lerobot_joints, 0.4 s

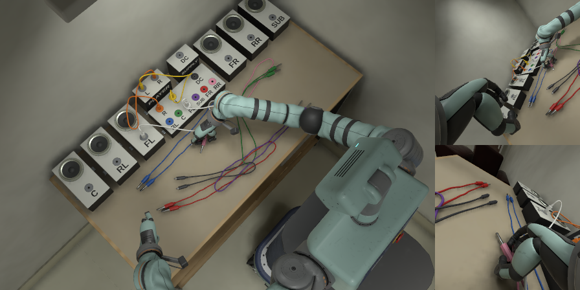R joints 67 11 -28 60 82 -83 4, 604 45 4, -17 10 -98, 52 86 0, 12, tips 15 22 91, 15 57 91, 5 36 63. L joints 85 123 -77 119 138 -34 -19, 475 387 230, 23 -13 -97, -84 48 -26, 12, tips 14 -22 90, 14 -57 91, 5 -37 62. Torso joints 159. Base. Camera 216 390 1421, 23 -24 -94, -73 -68 0
{"right_j1.pos": 67.1, "right_j2.pos": 11.5, "right_j3.pos": -28.2, "right_j4.pos": 60.3, "right_j5.pos": 81.7, "right_j6.pos": -82.7, "right_j7.pos": 3.9, "right_grip.pos": 15, "right_thumb_x.pos": 14.5, "right_thumb_y.pos": 21.7, "right_thumb_z.pos": 90.7, "right_index_x.pos": 14.6, "right_index_y.pos": 56.6, "right_index_z.pos": 91.2, "right_middle_x.pos": 5.4, "right_middle_y.pos": 36.4, "right_middle_z.pos": 62.5, "left_j1.pos": 85.0, "left_j2.pos": 122.5, "left_j3.pos": -76.9, "left_j4.pos": 119.5, "left_j5.pos": 138.3, "left_j6.pos": -33.7, "left_j7.pos": -19.1, "left_grip.pos": 15, "left_thumb_x.pos": 14.1, "left_thumb_y.pos": -22.2, "left_thumb_z.pos": 90.4, "left_index_x.pos": 14.2, "left_index_y.pos": -57.4, "left_index_z.pos": 91.4, "left_middle_x.pos": 5.3, "left_middle_y.pos": -36.6, "left_middle_z.pos": 62.4, "t1.pos": 159.3, "forward.pos": 0.0, "left.pos": 0.0, "turn_left.pos": 0.0}

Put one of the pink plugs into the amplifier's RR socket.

{"right_j1.pos": 62.7, "right_j2.pos": 13.5, "right_j3.pos": -27.7, "right_j4.pos": 66.9, "right_j5.pos": 80.9, "right_j6.pos": -82.8, "right_j7.pos": 12.7, "right_grip.pos": 15, "right_thumb_x.pos": 14.9, "right_thumb_y.pos": 22.0, "right_thumb_z.pos": 90.1, "right_index_x.pos": 14.6, "right_index_y.pos": 56.7, "right_index_z.pos": 91.1, "right_middle_x.pos": 5.4, "right_middle_y.pos": 36.4, "right_middle_z.pos": 62.3, "left_j1.pos": 85.0, "left_j2.pos": 122.5, "left_j3.pos": -77.0, "left_j4.pos": 119.4, "left_j5.pos": 138.3, "left_j6.pos": -33.7, "left_j7.pos": -19.1, "left_grip.pos": 16, "left_thumb_x.pos": 14.1, "left_thumb_y.pos": -22.2, "left_thumb_z.pos": 90.4, "left_index_x.pos": 14.4, "left_index_y.pos": -57.2, "left_index_z.pos": 91.0, "left_middle_x.pos": 5.3, "left_middle_y.pos": -36.6, "left_middle_z.pos": 62.5, "t1.pos": 159.3, "forward.pos": -0.1, "left.pos": -0.1, "turn_left.pos": 0.0}
